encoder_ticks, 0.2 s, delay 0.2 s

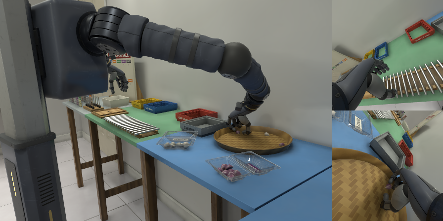R joints 62 55 -85 66 123 -48 -93, 582 -349 8, 20 -4 -98, 21 98 0, 19, tips 17 23 107, 17 71 107, 7 44 74, -10 40 66, -21 39 59. L joints 80 69 -88 142 46 -78 78, 420 220 185, 0 0 -100, -100 0 0, 60, tips 15 -10 124, 21 -84 125, 4 -84 125, -12 -85 122, -27 -87 109. Torso joints 697. Camera -387 -807 352, 73 65 -22, 66 -75 -5
2756,2676,1079,2800,3451,1502,992,19,17,23,107,17,71,107,7,44,74,-10,40,66,-21,39,59,2956,2830,1043,3660,2567,1157,2931,60,15,-10,124,21,-84,125,4,-84,125,-12,-85,122,-27,-87,109,697

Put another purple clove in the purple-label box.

2750,2670,1097,2759,3460,1475,961,19,17,23,107,16,71,108,7,44,74,-10,40,65,-21,39,59,2956,2830,1043,3660,2567,1157,2931,60,15,-9,124,21,-85,125,4,-84,125,-12,-85,122,-27,-87,109,697
